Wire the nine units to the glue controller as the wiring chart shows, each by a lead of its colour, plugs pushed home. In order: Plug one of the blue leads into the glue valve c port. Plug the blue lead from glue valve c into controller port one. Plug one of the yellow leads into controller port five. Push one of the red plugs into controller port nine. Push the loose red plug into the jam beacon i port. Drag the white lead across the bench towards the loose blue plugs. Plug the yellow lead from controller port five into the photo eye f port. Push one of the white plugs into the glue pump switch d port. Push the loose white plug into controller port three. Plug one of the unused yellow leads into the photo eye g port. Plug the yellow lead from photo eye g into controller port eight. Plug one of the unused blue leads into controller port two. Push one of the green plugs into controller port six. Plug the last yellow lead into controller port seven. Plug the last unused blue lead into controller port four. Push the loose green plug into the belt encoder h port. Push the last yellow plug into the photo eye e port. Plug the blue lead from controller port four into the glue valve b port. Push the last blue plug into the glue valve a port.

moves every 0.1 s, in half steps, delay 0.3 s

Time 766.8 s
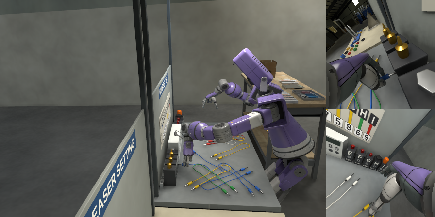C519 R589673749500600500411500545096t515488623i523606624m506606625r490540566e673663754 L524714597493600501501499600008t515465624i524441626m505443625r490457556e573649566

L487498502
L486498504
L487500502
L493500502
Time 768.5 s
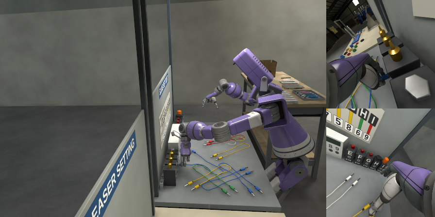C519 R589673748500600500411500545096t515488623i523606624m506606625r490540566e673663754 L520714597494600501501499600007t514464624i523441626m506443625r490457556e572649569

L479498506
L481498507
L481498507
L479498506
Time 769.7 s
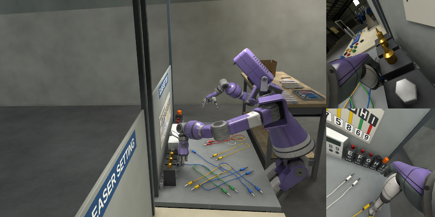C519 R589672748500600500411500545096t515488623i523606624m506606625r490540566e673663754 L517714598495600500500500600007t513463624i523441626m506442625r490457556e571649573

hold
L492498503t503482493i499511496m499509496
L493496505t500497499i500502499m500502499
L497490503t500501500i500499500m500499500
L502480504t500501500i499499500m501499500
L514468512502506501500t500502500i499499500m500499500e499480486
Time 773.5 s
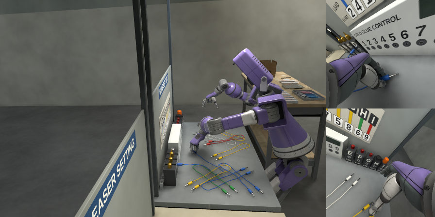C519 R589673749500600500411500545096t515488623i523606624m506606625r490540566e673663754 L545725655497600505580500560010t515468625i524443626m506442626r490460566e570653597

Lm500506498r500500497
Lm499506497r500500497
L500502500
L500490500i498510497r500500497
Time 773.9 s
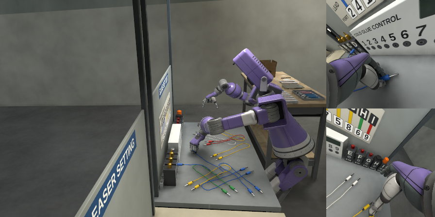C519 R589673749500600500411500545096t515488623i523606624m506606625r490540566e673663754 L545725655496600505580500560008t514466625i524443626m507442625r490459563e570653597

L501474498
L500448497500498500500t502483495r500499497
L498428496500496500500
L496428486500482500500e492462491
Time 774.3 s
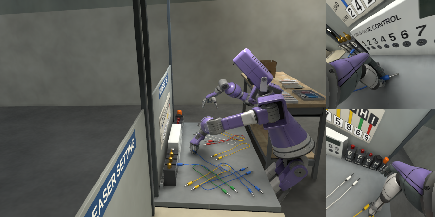C519 R589673749500600500411500545096t515488623i523606624m506606625r490540566e673663754 L545724655497600504580500560008t514466625i524443626m506442625r490459560e570652597

L492444472500466497500r500499499e494468495
L485468453500444497500e494466498
L481488436500424500500e494456500
L480498428500414500500e496460499
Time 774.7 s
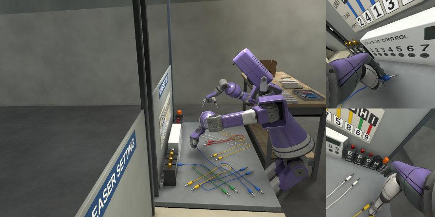C519 R589673749500600500411500545096t515488623i523606624m506606625r490540566e673663754 L545711654496600505576500565008t514466625i525443626m506442625r490458557e569646595

L477502428500414500500e497466500
L474510438500424500500e499480502
L472516455500444500500e500502503
L474524475498468499500
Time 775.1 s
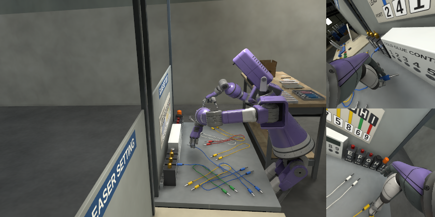C519 R589673749500600500411500545096t515488623i523606624m506606625r490540566e673663754 L541707641495600503535499594008t514466625i525443626m506442625r490458557e568638594

L475530489498484499500
L483524498
L489514501
L496506502
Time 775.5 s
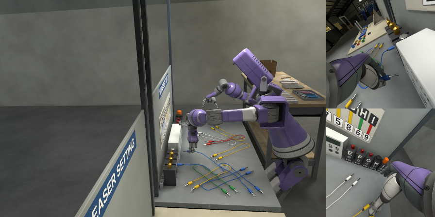C519 R589673749500600500411500545096t515488623i523606624m506606625r490540566e673663754 L535710631495600501491499600008t514466625i525443626m506442625r490458557e568637595

hold
hold
hold
L497500500500500503500
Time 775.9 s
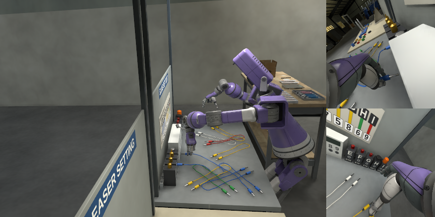C519 R589673749500600500411500545096t515488623i523606624m506606625r490540566e673663754 L533714631495600500489499599008t514466625i525443626m506442625r490458557e568640597

L494498500
L492498501499500504500
L490498502499500504500
L492500503500500503500
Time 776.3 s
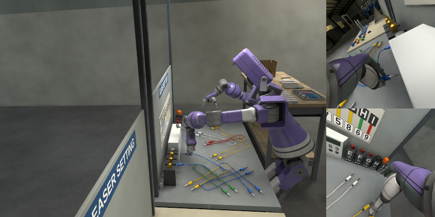C519 R589673749500600500411500545096t515488623i523606624m506606625r490540566e673663754 L532714631494600500489499599008t514466625i525443626m506442625r490458557e568640597

L492500501
L490500499
L489500501
L489500504
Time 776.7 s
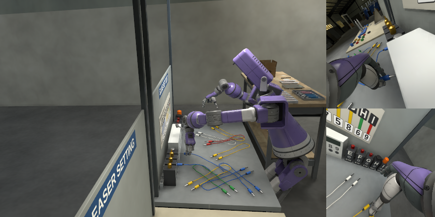C519 R589673749500600500411500545096t515488623i523606624m506606625r490540566e673663754 L530714631491600500489499599008t514466625i525443626m506442625r490458557e568640598

L489500504
L490500502
L489500501
L489500501
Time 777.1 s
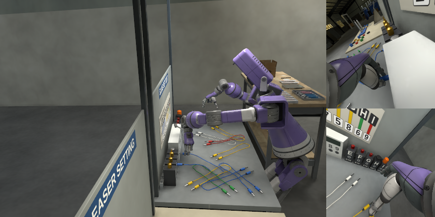C519 R589673749500600500411500545096t515488623i523606624m506606625r490540566e673663754 L528714631491600500489499599008t514466625i525443627m506442625r490458557e568640599

L486498501
L485498503
hold
hold
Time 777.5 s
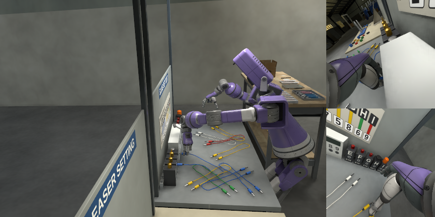C519 R589673749500600500411500545096t515488623i523606624m506606625r490540566e673663754 L526714631492600500489499599008t513465625i525443627m506442625r490458557e569641601

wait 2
L494500500t504475490i496514494m500511495
Lt505468485i495518492m500514493r500499500
Lt506467485
Li497519492m499515493r500499499
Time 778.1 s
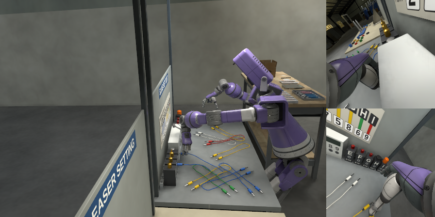C519 R589673749500600500411500545096t515488623i523606624m506606625r490540566e673663754 L525713632492600500489499599008t513465625i525443627m506442625r490458557e569641602

L493498502
L489498504
L485498505
L482498506
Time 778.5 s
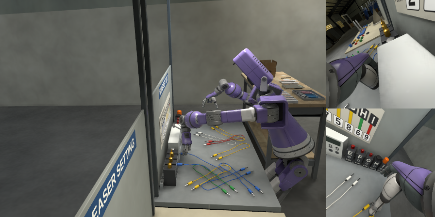C519 R589673749500600500411500545096t515488623i523606624m506606625r490540566e673663754 L525713632492600500489499599007t513464624i523443626m507442625r490457556e569641602

L479498506
L479498506
L480498504
L480498504
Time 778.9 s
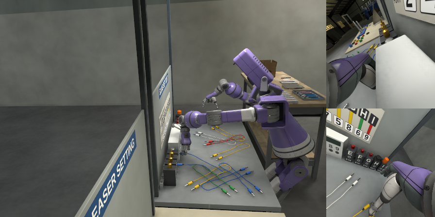C519 R589673748500600500411500545096t515488623i523606624m506606625r490540566e673663754 L523713632492600500489499599007t513464624i524443626m507442625r490456556e569642604

L480498504
L478498505
hold
hold
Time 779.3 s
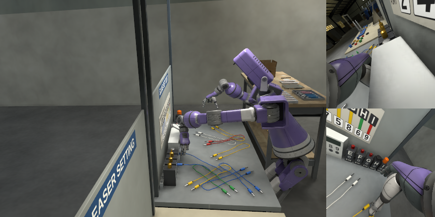C519 R590672748500600500411500545096t515488623i523606624m506606625r490540566e673663754 L522713632493600500489500599007t512464624i524443627m507441625r490456556e570643607

L483498504
L487498502
L490498502
L493498502
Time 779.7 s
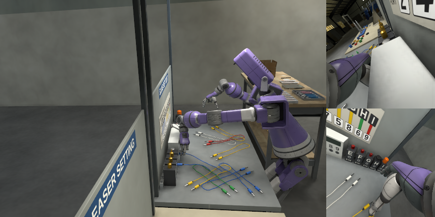C519 R590672748500600500411500545096t515488623i523606624m506606625r490540566e673663754 L521713632493600499489500599007t512464624i524443627m507441625r490456556e570643607

L493498502
hold
hold
R495504488501504498500t500504501i500493501m500496500 Lt504479492i497513496m499510496
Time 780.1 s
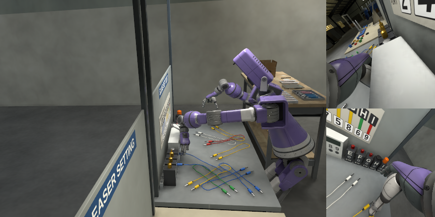C519 R589673749500600500411500545096t515488623i523606624m506606625r490540566e673663754 L522713632492600500489499599007t513464624i524443627m507441625r490456556e570643606

R489510472501508498500t500509501i500488501m500491500 L493496502t501495499i499503499m500502499
R482516448503514497500t500511501i500486501m500488500 L496488502t500501500i500499500m500499500
R477524422504520495500t500513500i501488500m500488500e436506492 L501478498500502503500t500501500m500499500
R474530401505526494500t500512500i501489500m500488500e418494491 L513460488500512500500t500502500i500498500m500499500e488460458
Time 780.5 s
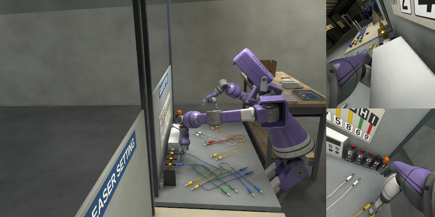C519 R589673747500600500412500547096t515490624i523601625m506604625r490540566e673663754 L522713632492600500489499599007t513464624i524442627m507441626r490456556e570643606

R477532391502528494500t500512500i500489500m500488500e405494482 L524448475500522497500t500501500i500498500r500501502e488446434
R480528394501524496500t500513500i500489500m500488500e406482480 L522446459500536497500t501506500i499493499m500494500r500501505e491446416
R484528405501520496500t500512500i500488500m500488500e416450491 L519456447500548497500t502508500i499492499m500492500r500501505e498452404
R486528409500518497500t500510500i500488500m500488500e417422492 L518458439500558497500m499495499r500501505e509450394
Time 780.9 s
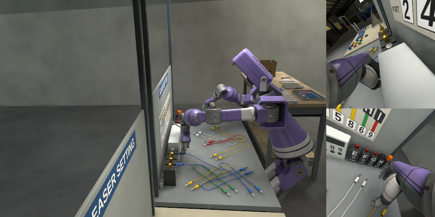C519 R584679729504600503421502561065t515506624i524584626m506588625r490540566e659664752 L523707631491600500496499600011t513466624i524440627m507439626r490456556e568638601

R490534402500520497500t500509500i500494500m500489500e405416479 L521452426498572496500r500501505e523448372
R492534396498522499500t500507500i500496500m500495500e397428457 L523446415497584495500r500502504e541452356
R494534393500520500500t500503500m500497500e396444434 L526444409497590495500r500501503e565462345
R499536391499518502500t500499500e403458422 L526444409495592496500i500501500e587478340
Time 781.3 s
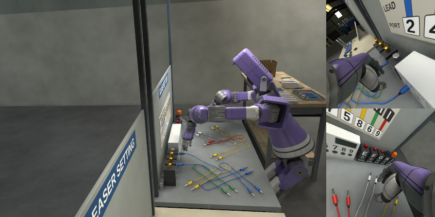C519 R580685707507600503431503573036t515520624i524569626m506572625r490540566e639655749 L528697619493600503535500594025t514473625i523433626m506433625r490458562e568627580

R501538388497518503500t500505499i499497499m500496499r500500499e411476410 L527444407495594496500e611500342
R504536390496516505500t500502500i500500499m500499500r501500500e423486402 L526444411495588496500
R508536389496514507500i500501500r500500501e431478396 L523450417496580499500
R513536393496514507500r500500501e440470391 L519460432497568500500
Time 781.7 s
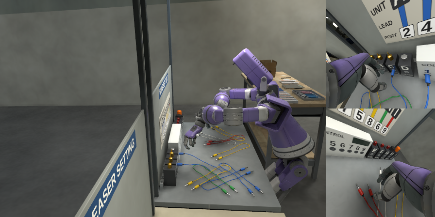C519 R579693683506600502443502582028t515524624i524567626m506568625r490540566e617642735 L533684599498600503586500550026t515474624i523433626m506433625r490460566e582618546

R515536397496512507500e452470387 L512472452497548500500
R515540405497508510500e465490394 L506482471497528500500
R514542428498504509500e481530423 L503492487498512499500
R510542451498504506500e497564458
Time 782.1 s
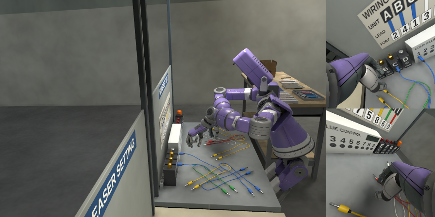C519 R582701659501600499452501588026t515526624i524567625m506567625r490540566e601637713 L538674583499600501600501497026t515474624i523433626m506433625r490459566e607625522

R506540474497502503500e506568481 L499500502500500500500
R502534489e510554495 L499500502
R500526497e509540502
R500514500e507524504
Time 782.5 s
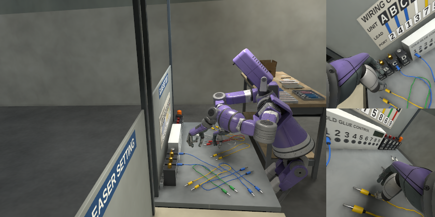C519 R584710645496600498456500590026t515526624i524567625m506567625r490540566e597642695 L539672580500600500599500488026t515474624i523433626m506433625r490459566e612629519

R502506501
hold
hold
hold
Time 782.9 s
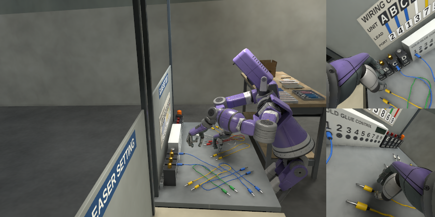C519 R584715644496600498455500589026t515526624i524567625m506567625r490540566e598651695 L538673580499600500599501488026t515474624i523433626m506433625r490459566e612628519

R490516494e504520495
R481532489e509540489
R484538489e513548490
R490536494500502503500t500503500i500497500m500497500e514544493
R494528498t500506500i500495500m500495500e513534498
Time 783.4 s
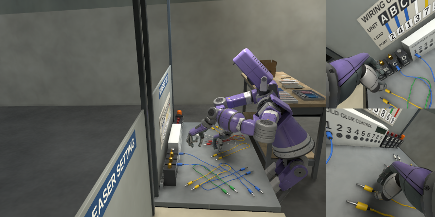C519 R583716644495600498455500589026t515526624i524567625m506567625r490540566e599653694 L538673580499600500599501488026t515474624i523433626m506433625r490459566e612628519

R498516499i500495500m500495500e510524501
R500508500t500505500i500495500m500495500e509516502
R502506501t500504500i500495500m500495500e506512502
Rt500505500i500494500m500495500
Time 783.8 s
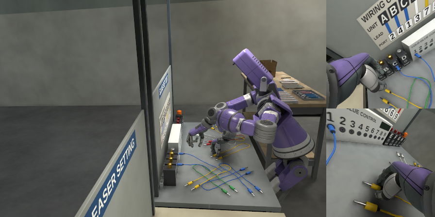C519 R581724643495600498456500590021t515529624i524565626m506564625r490540566e602662693 L538673580499600500599501488026t515474624i523433626m506433625r490459566e612629519

Rt499500500i500494500m500495500
Rt500504499i499498499m500499499
Rt501510497i499497498m500497498r500500498
Rt502517494i499495497m500496497r500500497
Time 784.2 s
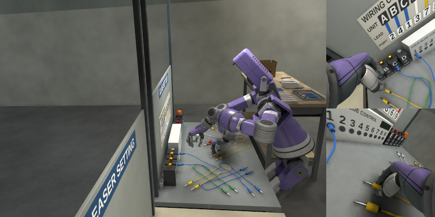C519 R580725643494600498456499590011t515533625i524559626m506559626r490540566e603665693 L538673580499600500599501488026t515474624i523433626m506433625r490459566e612629519

Ri499494498m500494498r500500497
Ri499493497m500494497r500500497
Ri498492498r500500497
R498500499t501514496r500500497
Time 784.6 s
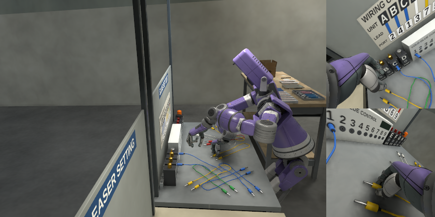C519 R581725643494600498456499590009t515534624i524558625m506558625r490540565e603665693 L538673580499600500599501488026t515474624i523433626m506433625r490459566e612629519

R498490499t501513496i498493498m499495498r500500497e494488500
R500476500t501511497r500501497e489472501
R500454500t501510497i499494498m500496499r500501497e480450502
R500434503m500496499e476432503
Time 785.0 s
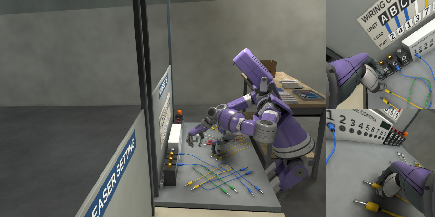C519 R581725643495600498456499590009t515535624i524559626m507558625r490540561e603665693 L538673580499600500599501488026t515474624i523433626m506433625r490459566e612629519

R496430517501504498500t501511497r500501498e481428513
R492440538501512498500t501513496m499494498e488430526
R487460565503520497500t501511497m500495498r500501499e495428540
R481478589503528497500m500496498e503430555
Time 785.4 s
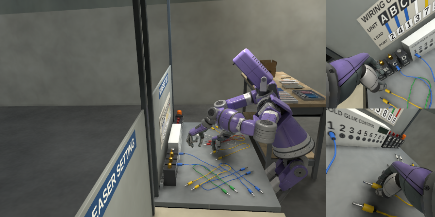C519 R581716643494600498456499590009t515534624i524558626m506558625r490541557e599655693 L538673580499600500599501488026t515474624i523433626m506433625r490459566e612629519

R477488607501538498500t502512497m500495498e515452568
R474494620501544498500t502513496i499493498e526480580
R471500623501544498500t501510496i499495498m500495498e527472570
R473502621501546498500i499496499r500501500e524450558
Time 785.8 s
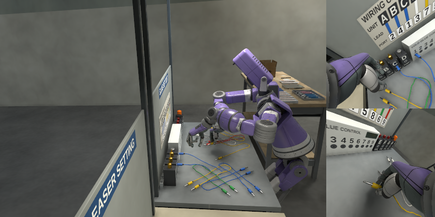C519 R578706656495600500469499595009t515534624i524558626m506558625r490543556e598639702 L538673580499600500599501488026t515474624i523433626m506433625r490459566e612629519

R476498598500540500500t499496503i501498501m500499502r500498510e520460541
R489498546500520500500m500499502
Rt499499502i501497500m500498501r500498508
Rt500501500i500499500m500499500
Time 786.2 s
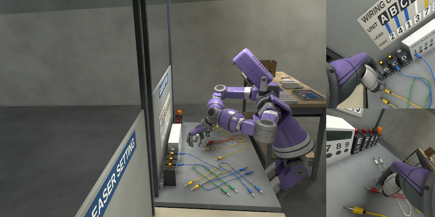C519 R572706682496600502502498600000t516544621i523554624m506553623r490543556e603632717 L538673580499600500599501488026t515474624i523433626m506433625r490459566e612629519

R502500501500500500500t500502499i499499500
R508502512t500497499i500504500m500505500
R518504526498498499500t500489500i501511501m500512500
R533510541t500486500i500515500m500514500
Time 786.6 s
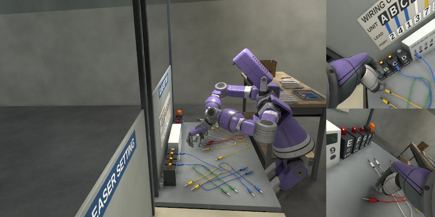C519 R571706688496600502511499599000t515541625i524552625m506552625r490540566e605630720 L538673580499600500599501488026t515474624i523433626m506433625r490459566e612629519

R547514559500498497500
R563518575500500497500t500494500m500505500e550496564
R573520584498504499500e567496576
R579522583499508502500e575500575
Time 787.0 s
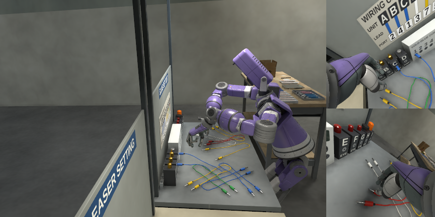C519 R575707694497600501510499599015t515532624i524562626m506562625r490540566e608630726 L538673580499600500599501488026t515474624i523433626m506433625r490459566e612629519

R577522579500512503500
R569520570500512503500
R558518555500512503500
R538512535502508501500
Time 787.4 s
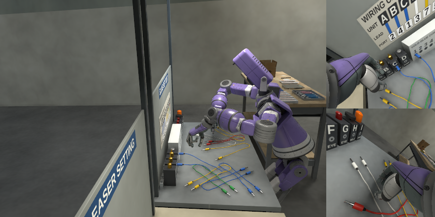C519 R590711711497600500513500599026t515526624i524567625m506567625r490540566e622630741 L538673580499600500599501488026t515474624i523433626m506433625r490459566e612629519

R523508520502506501500
R509504508
hold
R500500500
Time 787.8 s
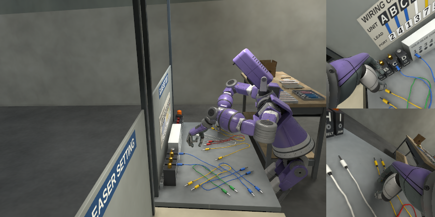C519 R602715723495600500521501598026t515526624i524567625m506567625r490540566e636632751 L539673580499600500599501488026t515474624i523433626m506433625r490459566e612629519

hold
B500501502
B499505509
B499512521
B498519535
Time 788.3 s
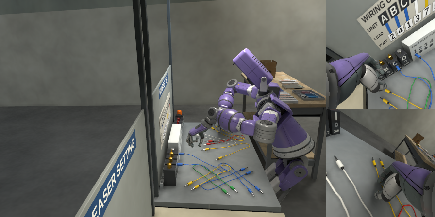C519 R604715724495600501522500598026t515526624i524567625m506567625r490540566e637632751 L538673580499600500599501488026t515474624i523433626m506433625r490459566e612629519

B497526546
B496530552
B495532557
B495531557
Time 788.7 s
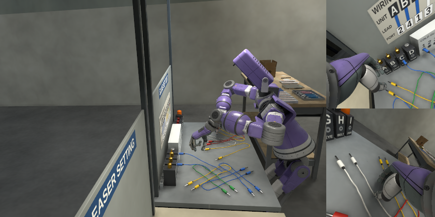C519 R595715712495600500514501599026t515526624i524567625m506567625r490540566e629632744 L542673564499600500600501496026t515474624i523433626m506433625r490459566e618629511

B496529554
B496526548
B497521538
B498514526
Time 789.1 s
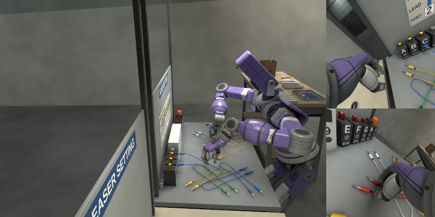C519 R581715684495600500497500600026t515526624i524567625m506567625r490540566e609632722 L554673528499600500599501513026t515474624i523433626m506433625r490459566e637629490

B499507513
hold
hold
hold
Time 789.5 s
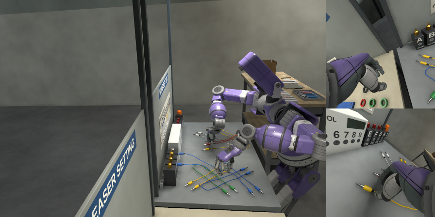C519 R575715665495600499487500599026t515526624i524567625m506567625r490540566e598632704 L564673508499600500597501523026t515474624i523433626m506433625r490459566e653629477

hold
R490516497500504500500e495518493
R480532496500506500500e494534492
R481538497500506500500
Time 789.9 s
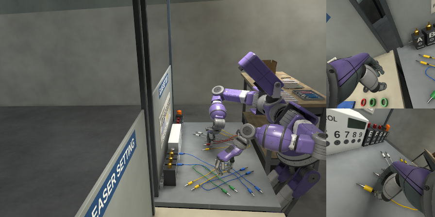C519 R575715666495600499487500599026t515526624i524567625m506567625r490540566e597632703 L564673508499600500597501523026t515474624i523433626m506433625r490459566e654629476

R487534500t500502500i500497500m500498500
R493526499t500504500i500495500m500496500
R498516499t500504500i500495500m500496500
R500510500t500504500i500494500m500495500
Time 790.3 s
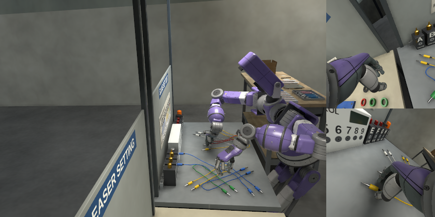C519 R572722665495600499491500600026t515526624i524567625m506567625r490540566e596637701 L564673508499600500597501523026t515474624i523433626m506433625r490459566e654629476

Rt500503500i500494500m500495500
R500502500t500503500i500494499m500496500
Rt500503500i500494499m500496500
Rt500499500i500499499m500496500
